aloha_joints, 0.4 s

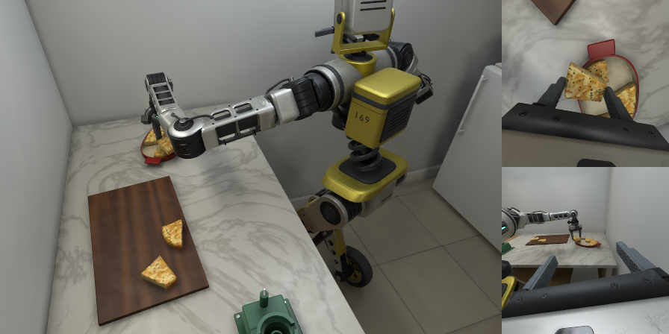R joints -10 48 35 134 -52 66 -51, 314 -199 289, 31 95 -7, 94 -30 17, 110. L joints 58 72 -56 93 -99 94 124, 424 431 70, 0 0 -100, 96 28 0, 72. Torso joints 356. Base. Camera -504 843 760, 59 -50 -64, -64 -77 0
[1.009, 1.265, -0.976, 1.631, -1.724, 1.635, 2.166, 0.65, -0.169, 0.834, 0.610, 2.346, -0.899, 1.152, -0.885, 1.00, 0.356, 0.000, 0.000, 0.000]

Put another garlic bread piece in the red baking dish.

[1.104, 1.067, -1.025, 1.503, -1.801, 1.685, 2.530, 0.64, -0.170, 0.833, 0.610, 2.346, -0.899, 1.153, -0.886, 1.00, 0.357, 0.000, 0.000, 0.000]
